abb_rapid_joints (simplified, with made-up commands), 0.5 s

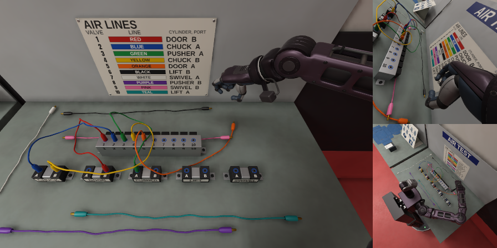R joints 104 55 -102 109 93 -42 -7, 519 -120 194, 19 3 -98, 51 85 12, 15, tips 14 20 91, 14 59 91, 5 37 62, -8 34 55, -18 33 50. Torso joints 677. Base. Head 0 50. Camera 128 -2 534, 64 0 -77, 0 -100 0
MoveAbsJ [103.7,55.5,-101.9,108.9,93.4,-42.3,-7.3], v10, fine, tool0;
g_MoveTo 15.1;
Set_thumb [14.0,20.1,91.0];
Set_index [14.0,59.0,91.4];
Set_middle [5.4,36.7,62.4];
Set_ring [-8.2,33.6,55.3];
Set_little [-18.0,32.6,49.9];
Set_torso [677.4];
Set_base [0.0,0.0,0.0];
Set_head [0.0,49.9];

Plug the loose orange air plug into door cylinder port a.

MoveAbsJ [95.4,61.3,-105.7,115.9,60.7,-34.1,-5.6], v150, fine, tool0;
g_MoveTo 15.3;
Set_thumb [13.9,20.2,91.0];
Set_index [13.6,58.9,91.4];
Set_middle [4.7,36.3,62.6];
Set_ring [-8.2,33.6,55.1];
Set_little [-17.5,32.7,49.2];
Set_head [0.1,50.0];
